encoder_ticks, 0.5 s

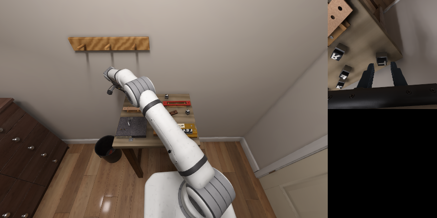R joints -34 63 49 -22 62 79, 731 361 52, 29 -21 -93, 58 81 0, 35. Torso joints 498. Camera 2 145 678, 66 -5 -75, -7 -100 0
1663,2764,2611,1794,2751,2947,35,498

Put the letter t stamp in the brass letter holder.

1663,2773,2620,1790,2733,2954,35,498
